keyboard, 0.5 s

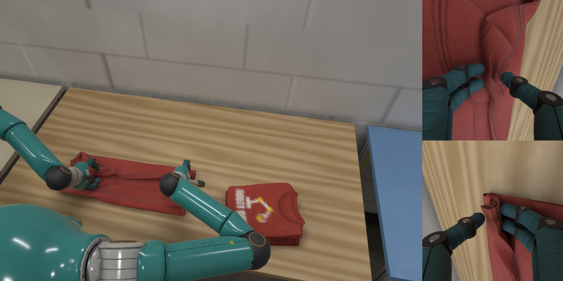R -92 1014 712, 12 73 67, -15 68 -72, 20, tips 0 -19 145, 12 18 146, -12 17 146. L -424 1007 711, 12 78 61, 15 -62 77, 22, tips 0 20 146, 12 -19 146, -12 -19 147. Base. Camera 1049, 0 76 65, 100 1 0

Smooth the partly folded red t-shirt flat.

R> a1 r1 s3 k1 z21 thumb 0 -1 0 index 0 2 0 middle 0 2 0 L> a1 s2 k1 z18 thumb 0 1 0 index 0 -2 0 middle 0 -2 0
